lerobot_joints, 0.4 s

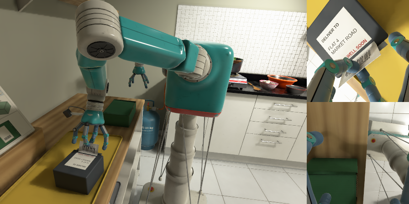R joints 83 67 -85 129 -91 75 116, 350 -226 971, 0 0 -100, -79 61 0, 126, tips 0 -64 121, 84 0 118, 0 84 118, -70 0 119. L joints 96 71 -121 123 -105 71 70, 362 396 911, 1 38 -92, 100 -2 0, 106, tips 0 60 123, 6 0 119, 0 -59 123, -5 0 122. Torso joints 486. Base. Camera 59 871 1303, 15 -92 -37, -98 -19 7
{"right_j1.pos": 83.2, "right_j2.pos": 66.7, "right_j3.pos": -85.3, "right_j4.pos": 128.6, "right_j5.pos": -90.9, "right_j6.pos": 75.3, "right_j7.pos": 116.4, "right_grip.pos": 100, "right_thumb_x.pos": 0.0, "right_thumb_y.pos": -64.5, "right_thumb_z.pos": 120.9, "right_index_x.pos": 83.8, "right_index_y.pos": 0.0, "right_index_z.pos": 117.6, "right_middle_x.pos": 0.0, "right_middle_y.pos": 83.7, "right_middle_z.pos": 117.8, "right_ring_x.pos": -69.5, "right_ring_y.pos": 0.0, "right_ring_z.pos": 119.3, "left_j1.pos": 95.6, "left_j2.pos": 71.4, "left_j3.pos": -121.2, "left_j4.pos": 122.8, "left_j5.pos": -105.4, "left_j6.pos": 70.7, "left_j7.pos": 70.3, "left_grip.pos": 84, "left_thumb_x.pos": 0.0, "left_thumb_y.pos": 59.9, "left_thumb_z.pos": 123.2, "left_index_x.pos": 6.2, "left_index_y.pos": 0.0, "left_index_z.pos": 119.5, "left_middle_x.pos": 0.0, "left_middle_y.pos": -59.3, "left_middle_z.pos": 123.1, "left_ring_x.pos": -4.9, "left_ring_y.pos": 0.0, "left_ring_z.pos": 121.7, "t1.pos": 485.6, "forward.pos": 0.0, "left.pos": 0.0, "turn_left.pos": 0.0}

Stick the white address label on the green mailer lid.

{"right_j1.pos": 83.2, "right_j2.pos": 66.7, "right_j3.pos": -85.3, "right_j4.pos": 128.6, "right_j5.pos": -90.9, "right_j6.pos": 75.3, "right_j7.pos": 116.4, "right_grip.pos": 100, "right_thumb_x.pos": 0.0, "right_thumb_y.pos": -64.9, "right_thumb_z.pos": 121.1, "right_index_x.pos": 83.3, "right_index_y.pos": 0.0, "right_index_z.pos": 118.0, "right_middle_x.pos": 0.0, "right_middle_y.pos": 84.0, "right_middle_z.pos": 117.6, "right_ring_x.pos": -69.9, "right_ring_y.pos": 0.0, "right_ring_z.pos": 119.8, "left_j1.pos": 95.7, "left_j2.pos": 71.4, "left_j3.pos": -121.2, "left_j4.pos": 122.8, "left_j5.pos": -105.4, "left_j6.pos": 70.8, "left_j7.pos": 70.3, "left_grip.pos": 84, "left_thumb_x.pos": 0.0, "left_thumb_y.pos": 59.9, "left_thumb_z.pos": 123.2, "left_index_x.pos": -12.3, "left_index_y.pos": 0.0, "left_index_z.pos": 107.5, "left_middle_x.pos": 0.0, "left_middle_y.pos": -59.6, "left_middle_z.pos": 123.5, "left_ring_x.pos": 0.9, "left_ring_y.pos": 0.0, "left_ring_z.pos": 117.7, "t1.pos": 485.6, "forward.pos": 0.0, "left.pos": 0.0, "turn_left.pos": 0.0}
